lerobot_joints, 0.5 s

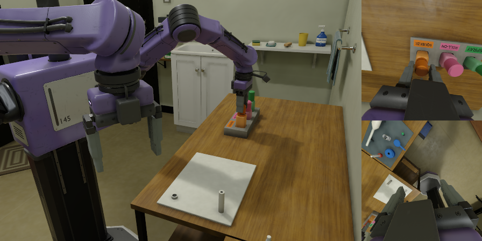R joints 138 20 50 72 102 110 -159, 556 -149 329, 0 0 -100, -36 -93 0, 94. L joints 127 4 -63 101 73 -70 126, 353 586 121, 0 0 -100, -22 98 0, 41. Torso joints 686. Base. Camera 921 -404 595, -62 66 -43, 74 67 -3
{"right_j1.pos": 138.0, "right_j2.pos": 20.2, "right_j3.pos": 50.1, "right_j4.pos": 71.7, "right_j5.pos": 102.0, "right_j6.pos": 109.7, "right_j7.pos": -159.5, "right_grip.pos": 100, "left_j1.pos": 127.3, "left_j2.pos": 3.8, "left_j3.pos": -63.0, "left_j4.pos": 101.4, "left_j5.pos": 72.7, "left_j6.pos": -70.0, "left_j7.pos": 126.2, "left_grip.pos": 44, "t1.pos": 686.2, "forward.pos": 0.0, "left.pos": 0.0, "turn_left.pos": 0.0}

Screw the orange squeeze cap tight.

{"right_j1.pos": 138.0, "right_j2.pos": 20.2, "right_j3.pos": 50.0, "right_j4.pos": 71.5, "right_j5.pos": 102.0, "right_j6.pos": 109.8, "right_j7.pos": -159.6, "right_grip.pos": 100, "left_j1.pos": 130.1, "left_j2.pos": 5.0, "left_j3.pos": -61.1, "left_j4.pos": 101.5, "left_j5.pos": 68.1, "left_j6.pos": -67.5, "left_j7.pos": 85.7, "left_grip.pos": 29, "t1.pos": 685.4, "forward.pos": 0.0, "left.pos": 0.0, "turn_left.pos": 0.0}
